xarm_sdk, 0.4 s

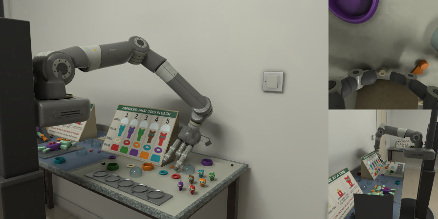R 580 -167 13, -16 32 -94, -96 -28 7, 23, tips 0 -24 158, 30 125 157, 0 22 160, -30 125 157. Base. Camera -376 -929 441, 73 67 -15, 67 -74 1
arm.set_servo_cartesian([579.6, -167.3, 13.2, 175.9, 20.4, -74.9])
arm.set_gripper_position(130)
arm.move_thumb(0.0, -24.3, 158.0)
arm.move_index(30.3, 124.8, 156.8)
arm.move_middle(0.0, 22.2, 159.8)
arm.move_ring(-30.3, 124.5, 156.6)
base.move(0.0, 0.0, 0.0)

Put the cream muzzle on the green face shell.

arm.set_servo_cartesian([579.7, -167.4, 10.0, 175.8, 20.2, -75.0])
arm.set_gripper_position(118)
arm.move_thumb(0.0, -21.8, 158.0)
arm.move_index(30.3, 125.2, 157.0)
arm.move_middle(0.0, 20.3, 159.8)
arm.move_ring(-30.3, 124.0, 157.0)
